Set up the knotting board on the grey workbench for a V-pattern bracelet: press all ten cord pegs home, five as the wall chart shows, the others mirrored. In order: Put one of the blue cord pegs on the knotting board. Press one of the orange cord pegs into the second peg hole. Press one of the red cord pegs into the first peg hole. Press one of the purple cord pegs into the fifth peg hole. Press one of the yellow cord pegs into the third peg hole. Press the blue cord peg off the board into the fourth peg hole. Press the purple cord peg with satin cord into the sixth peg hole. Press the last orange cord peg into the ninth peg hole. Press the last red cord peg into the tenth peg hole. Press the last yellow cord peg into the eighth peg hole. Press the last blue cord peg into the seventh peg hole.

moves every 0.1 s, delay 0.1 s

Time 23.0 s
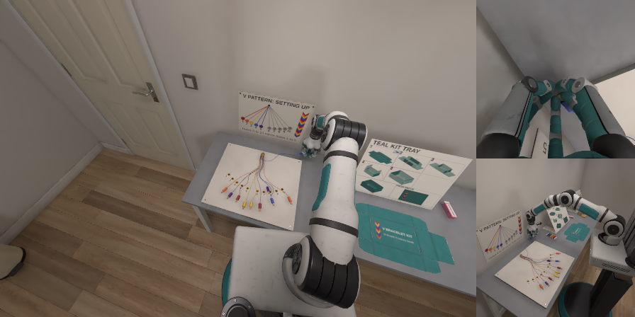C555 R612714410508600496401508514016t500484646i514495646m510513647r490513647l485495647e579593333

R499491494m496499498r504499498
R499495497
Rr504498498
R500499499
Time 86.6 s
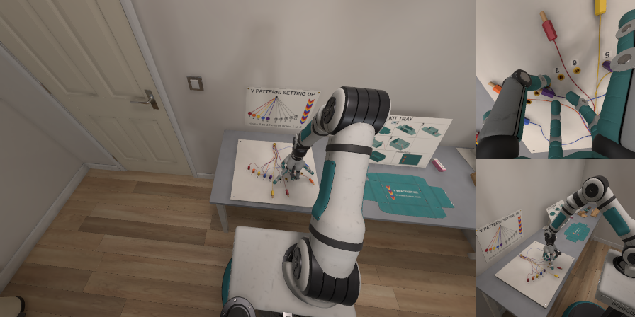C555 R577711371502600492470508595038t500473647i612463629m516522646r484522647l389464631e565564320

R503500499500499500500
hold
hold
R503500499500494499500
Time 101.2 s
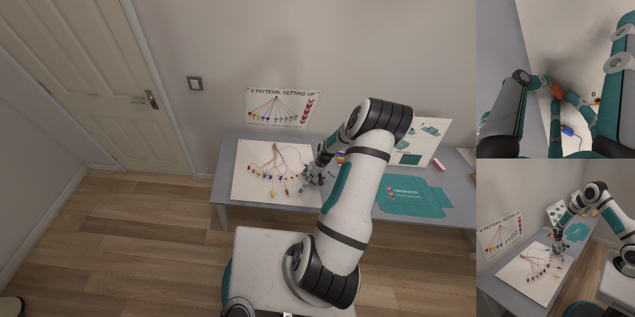C555 R607719365504599490460511591039t500473647i612464630m516522647r484522647l387463629e581571321

R501500497
R501500497t500505500m497495500r503496500
R501500497m499498500
R501500496t500503498i499500500m498497498r502498498l502501502
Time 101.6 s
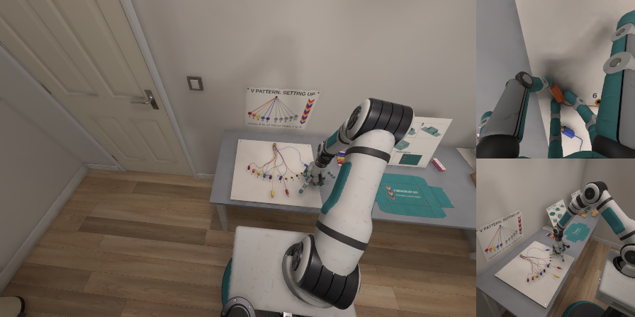C555 R607719365504599490460511591029t500477647i612464630m513517647r486518647l387463629e582571320

R501500497t500503498i497501503m498497498r502497498l504501503
R500499499t500505498i496501504m497496498r503496498l505502504
R499499502i497501503l505502504
R497499505i497501502l504501503
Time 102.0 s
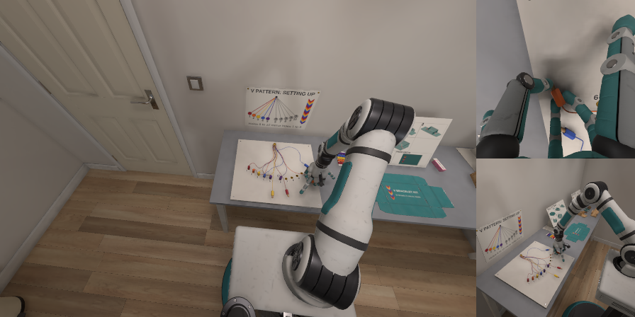C555 R607719364504599490460511591020t500482645i608465634m510514645r489514645l392465633e582571320

R497498506499500499500
R498496504494500497500t500499500i501500499m500501500r500501500l500500501
R498494502489500495500t500497501i506498495m502503501r498503501l497499498
R499493502486500494500t500495502m503504502r497504502l494498495
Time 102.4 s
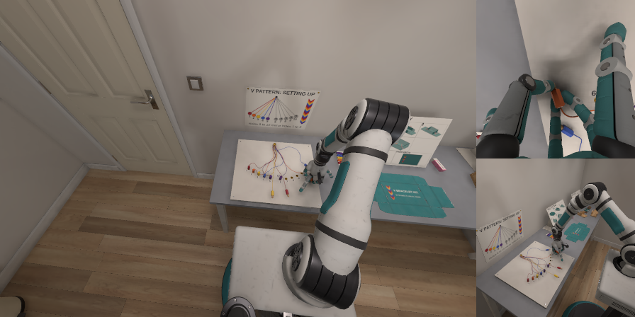C555 R606718366507598484460517590019t500483645i603467638m510513645r490514645l393465634e579573323

R499492501485500494500i507498494l495498495
R499493500486500493500i504499496m502503501
R500494501486500493500t500501500i506498494m499499500r501499500
R499496502485500493500t500505500m497496500r503496500
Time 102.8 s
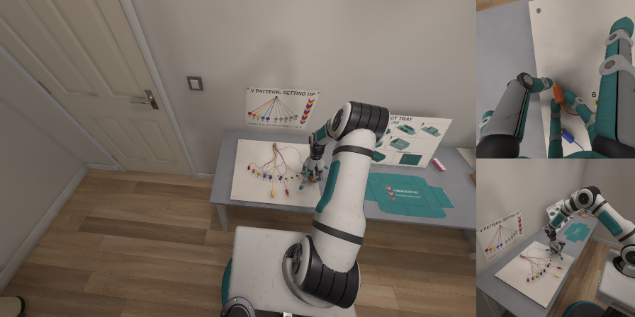C555 R606715366516592464463540584027t500478647i607465635m513517647r487517647l388463629e575580328

R498497503486500494500t500509500r505493500l499500500
R498499503492500496500t500505500i505498495m497495500r503496500
R499501502t500505500m496495500r503496500
R500502501t500501499m499499499r501499499
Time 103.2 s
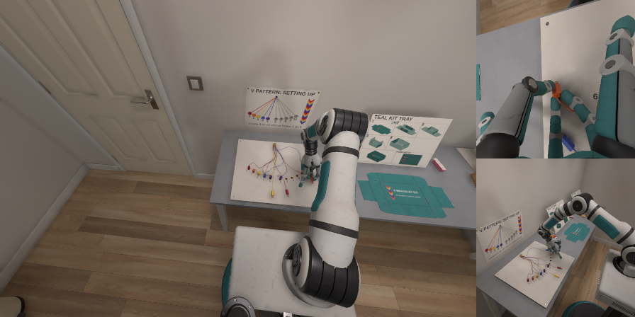C555 R606714367523583450467555576015t500485647i608465633m510513647r491512647l386463628e573587332

R500501501t500504498i503499497m497497498r503496498l502501502
Ri501500500l504502504
Ri499500501m498497498l505502505
R500500499r502498499
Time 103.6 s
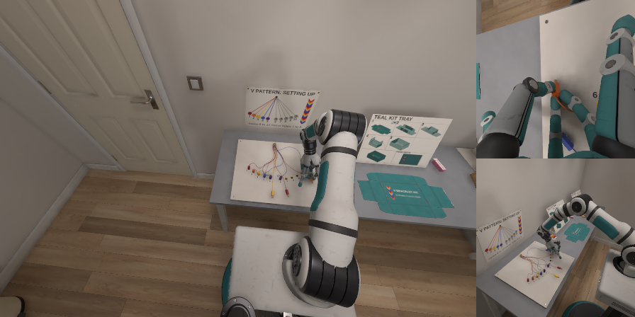C555 R606715368523583450466555576012t500486646i609465633m509512647r492511646l389464631e573588332

Ri498501501l503501503
R500498499500500501500t500505498i499501501m497497498r503497498
R499493499503500503500t500510495i499501501m494493495r506492495l502500501
R497487500507499506500t500516490i495502504m491488491r509488491l503501502
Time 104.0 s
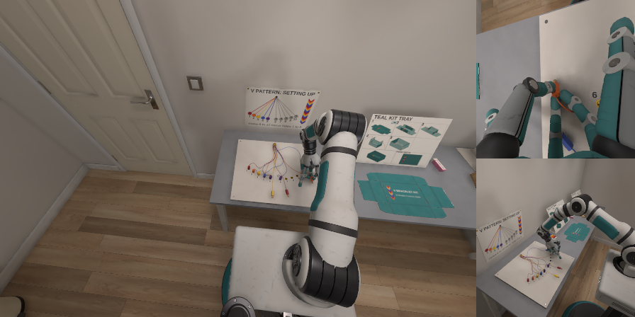C555 R606714368522584450466554577012t500487646i607465634m509512647r492511647l393465635e573586332

R493483501510499509500t500517489m490487490r510486490l503501503
R490484503513499511500t500518488i494502504m489486489r510486489l502501502
R488488504515500511500t500517489i494502504m489487490l501500501
R486491504515500510500i494502504
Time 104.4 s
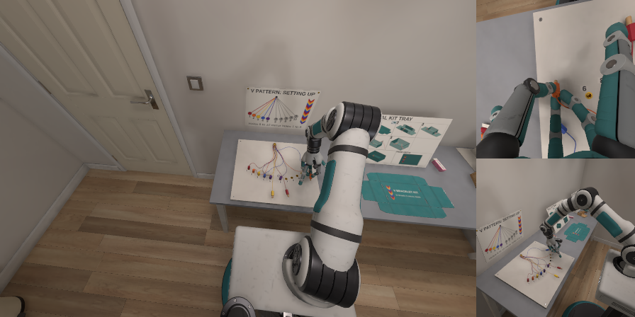C555 R602709370510593465458536584010t500488645i601468639m508511646r492510646l398467639e574573325

R484493504516500508500t500519487i494502504m488485488r512485488
R483495505517501507500t500522485i495501503m487483487r513483486l501501501
R483498504517501505500t500523484m486483486
R483500504517502503500r513482485
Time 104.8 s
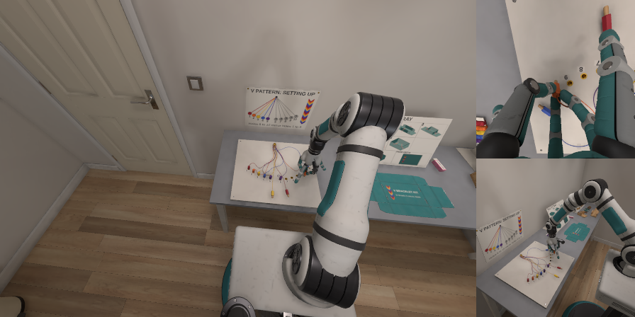C555 R594706373499599489456510589009t500489645i595469643m508511646r492510646l400468640e573564318

R486501502514502502500m487482485
R491501500510502501500
R496501500505501500500t500520486i499501500m488484487r512484487l501500500
R499500499t500516490m490488491r509488491
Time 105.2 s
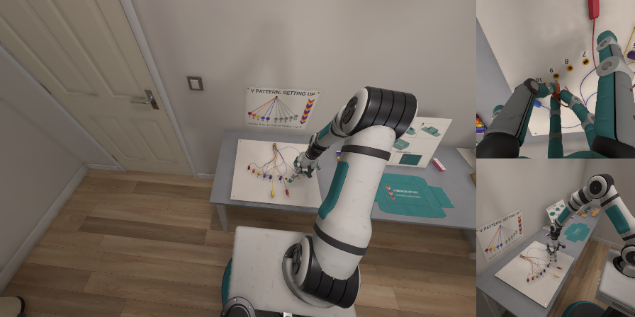C555 R589707375498600507459492591009t500489645i594469643m509511646r492510646l400468640e572561316

Ri498501501
Ri497501501r510488491l503501502
R500500499i496501502l505501503
R500506500498500499500
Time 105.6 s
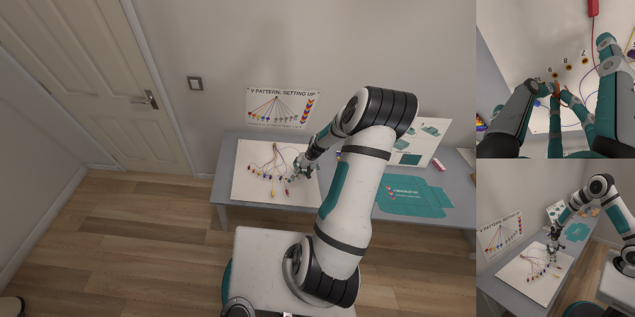C555 R589707375498600507459492591010t500488645i591471644m509511646r492510646l402469641e572561316

R500512500497500498500
R500513500
R500510499
R501507499
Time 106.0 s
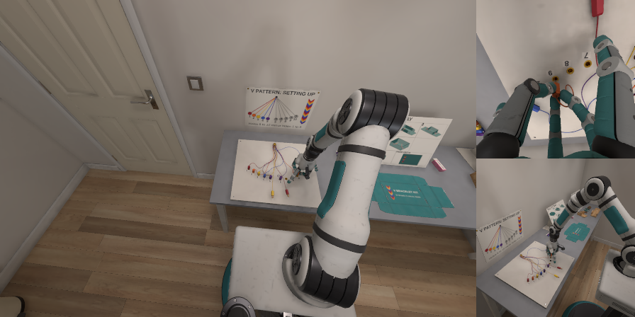C555 R589712375499600505459496591010t500488645i589471646m509511646r492510646l406469643e572565319

R501505499
R500506498
R500507498t500517489m490486490r511487490
R500508498t500519486m488485488r512485488
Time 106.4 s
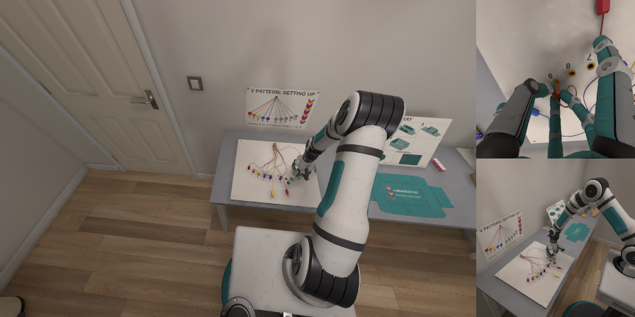C555 R589715375499600505459495591009t500489645i589471646m509511646r492510646l406469643e573566321

R500508498t500522484m487483486r513483486
R500508497t500522484m486482486
R500508497r515483485
hold
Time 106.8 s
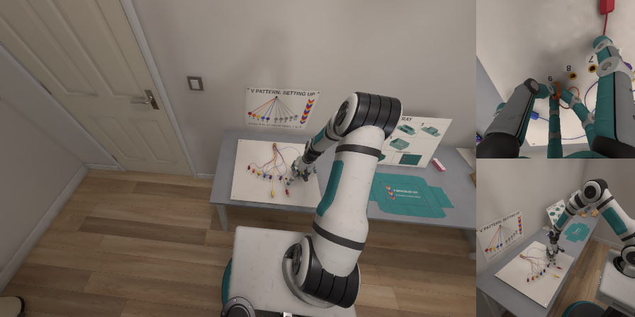C555 R589717375500600505458495591008t500491643i589471646m510510646r490509646l406469643e573567321

hold
R500504497
R501502496
R501502497
R500502497
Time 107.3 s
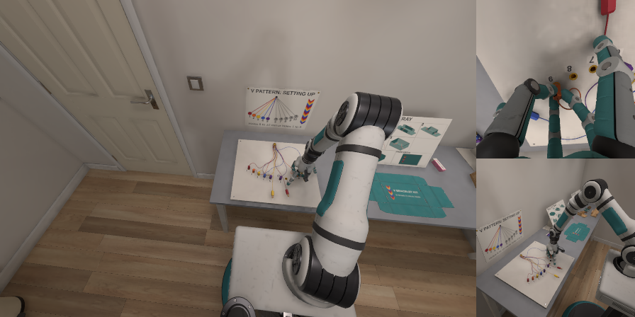C555 R589716375500600505458495591008t500492643i589471646m510510646r490509646l406469643e573567321

R500503497
R500505497
R500506496
R500508496
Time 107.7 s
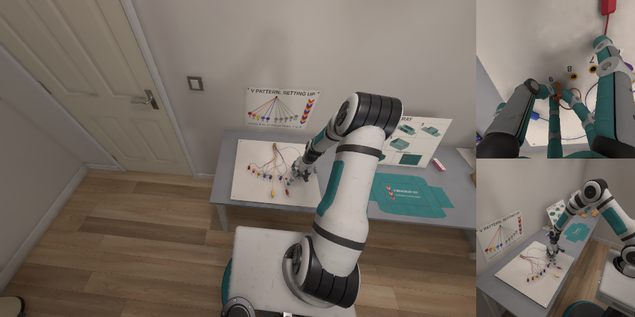C555 R589717375500600505458495591008t500492643i589471646m510510646r490509646l406469643e573567321

R500509496
R500506497
hold
hold
R500504497t500515489i503499498m486485487r514486487l499500499
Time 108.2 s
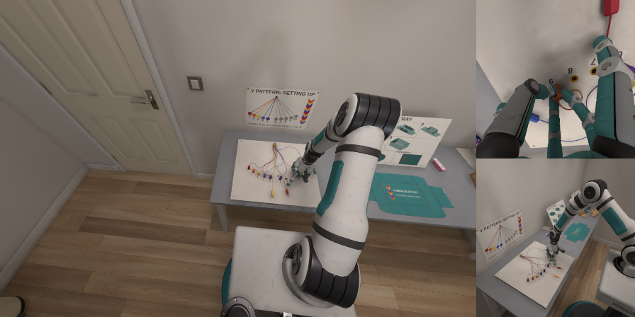C555 R590718375500600505459495591008t500492643i589471646m511510646r490509646l406469643e574568322

R500503497t500502497i512496493m493495494r506496495l491497494
R500502497t500487503i516495490m502507499r497508500l485495489
R500500497t500482504i517494489m505511501r494513501l484495489
R500496497t500480505i515495489m506512502r494514502l488496490
R499489498t500490502l493498494
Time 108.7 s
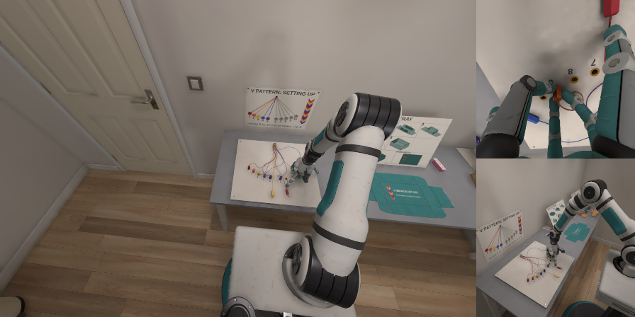C555 R589718374499600505459495591027t500479646i605466635m513517646r487517646l392465633e573567321

R496483494499503500500m502503500r498503500
R491479488497506500500t500501500
R485481479496508500500r500499500
R480485473495510500500
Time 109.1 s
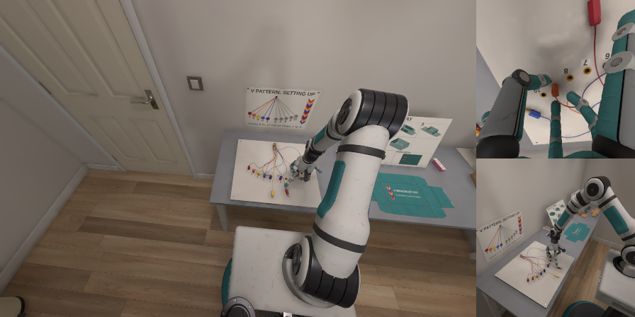C555 R586711370500600502464498593039t500473647i612463630m516522646r484522646l388463629e570560316

R476492469495510500500
R475498468495510500500
R476503468495511499500
R478506469495511499500
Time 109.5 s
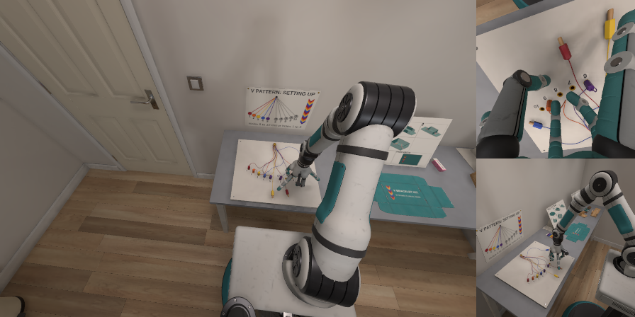C555 R576708357500600495479505598039t500473647i612463630m516522646r484522647l388463629e564556313

R482508476496508499500
R489508484497505499500
R495505492498503500500
hold
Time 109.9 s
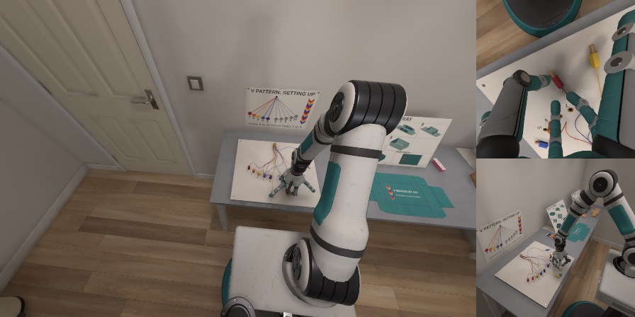C555 R569712348501599490490511599039t500473647i612463630m516522646r484522647l388463629e562556314

hold
R501507500501501500500
R501513500
R501514499500501500500
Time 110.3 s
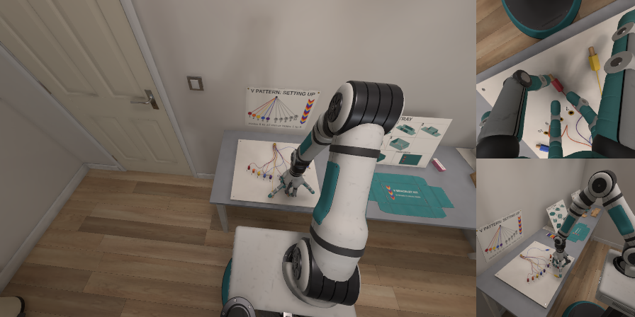C555 R569714348501599490492510599039t500473647i612463630m516522646r484522647l388463629e562558316

R500512500
R500509499
R501505498t500502500m499499500r501498500
Rt500506500m497497500r503496500
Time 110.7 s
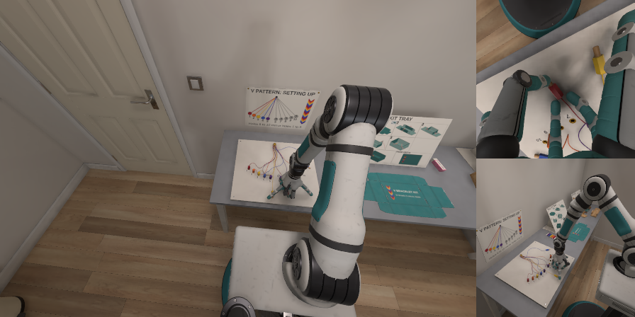C555 R569719348501599490492511599039t500473647i612463630m516522646r484522647l388463629e563561319

R501500497r503496500
R500500497t500506500m497496500r503496500
R501500497m497496500r503496499
R501500497t500502499m500499500r501499499
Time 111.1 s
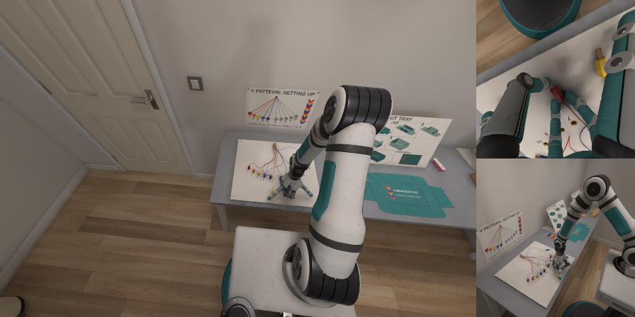C555 R569719347501599489492511599030t500478647i612463630m514519647r486519647l388463629e563561319

Rt500504497i499500501m498498498r503497498l502501502
R500500503t500504497i496501503l506502505
R500499508t500504498i495502505m498498498r503497498
R499499513i495502505l506502505
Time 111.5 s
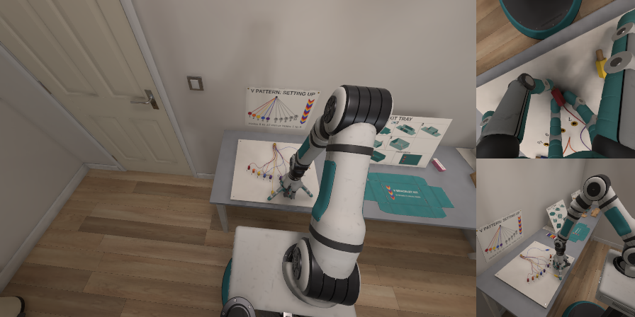C555 R569719348501599490492510599023t500482645i610464632m512517645r488516646l391465632e563561319

R499499516499500500500i495502504m499499500l505501504
R499496512493500500500t500500501i498501502r500500501l501500501
R500493506488500499500t500497501i504499497m501501501r499502501l496499497
R500493503485500499500t500495502i506498495r498503502l492498493
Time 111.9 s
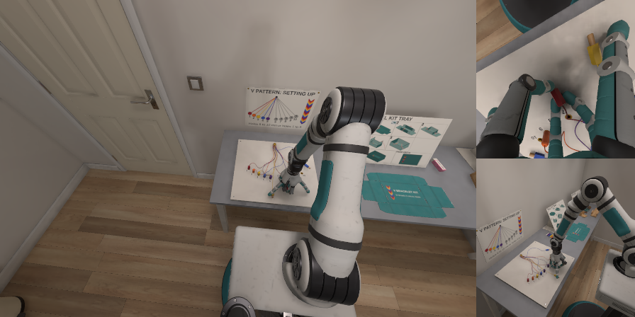C555 R569718353501598483492518598021t500483645i604467637m511516645r489515645l395466636e561564322

R501493501484500499500i504499497m501502501l493498494
R501493501484500499500i504499497
R500494501485500498500t500501500i505498495m500500501r501499500
R500496502485500498500t500505500m498497501r503496500
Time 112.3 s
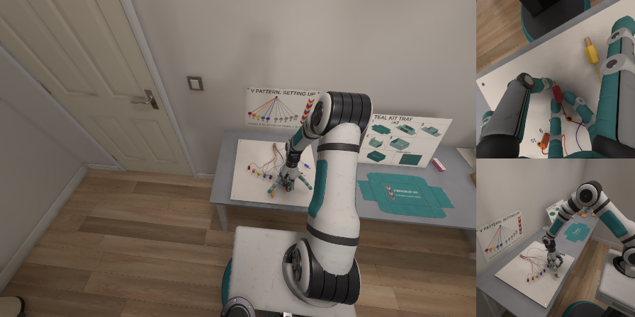C555 R569715353503592460493540591027t500479647i609465633m512518646r488518647l387464629e560571327

R500497503485500499500t500509500m496494500r505493500
R500499503490500500500t500505500m496494500r503496500
R500502503t500505500r503495500
R501502502t500503500m497496500r502496500
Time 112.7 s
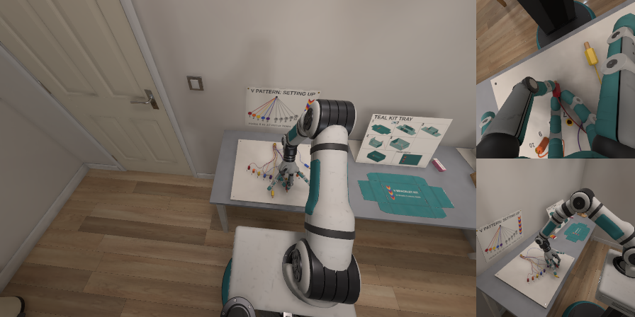C555 R569714354504583445493555583015t500486647i610464632m509513647r491513647l387464629e560579331

Rt500503498i503499497m499498498r502497498l501500501
Rt500504497i499500500m498497497r503497497l506502505
R500500499i498501502
Ri497501502l506502505
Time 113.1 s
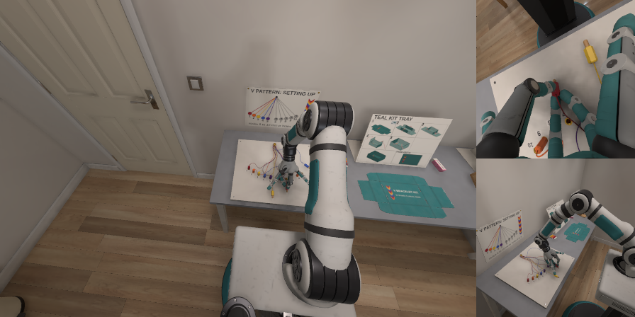C555 R569715355504583445493555583012t500487646i608465634m509512646r492511647l390464632e560579331

Ri498501501l506502505
R502498500501500500500t500506497m496496497r503496497l506502504
R505492501503499502500t500513492i496501503m492490493r507490493l506502504
R509486504506498505500t500521485i494502504m488484488r512484487l506502504
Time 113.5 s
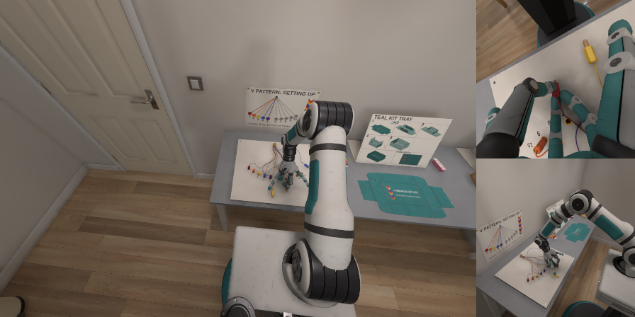C555 R569714355504584446493555584012t500487646i605466636m509512646r492511646l397467637e560578330

R515483509510497508500t500523483i494502504m487482486r513482485l506502504
R520483512512496509500i494502504r513482486l506502504
R523486515514495509500t500522485i493502504l507502504
R524489517514494507500i493502504m486483486l507502504
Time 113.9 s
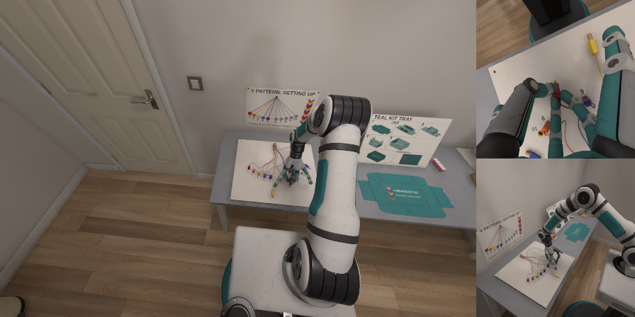C555 R576708360496591459483540590009t500489645i598468640m509511645r493510645l404469641e566569324

R525492518514494505500i494502503
R525494518515495505500i495502503l504501502
R524497518516495503500
R524499518516494501500
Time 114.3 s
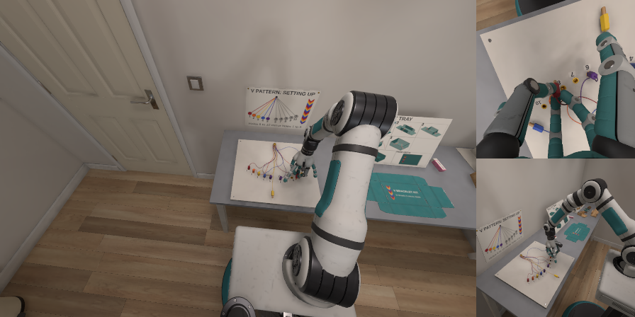C555 R586705369491597479472517595009t500489645i591470644m509511645r493510646l410471645e573565319

R523501517515494500500
R521503516515494499500
R515504512512495498500
R509503506508497498500
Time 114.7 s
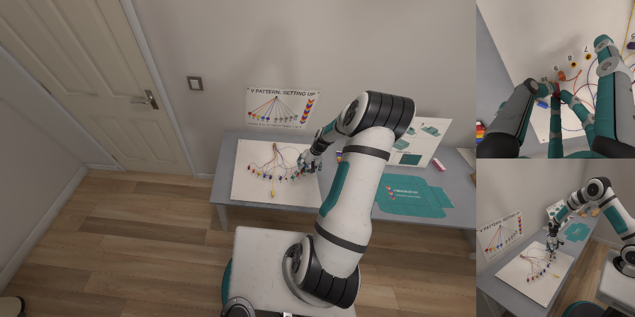C555 R595706378492600501464497593009t500489645i590471645m509511645r493510646l411471645e577565318

R504502502505499499500
hold
hold
hold
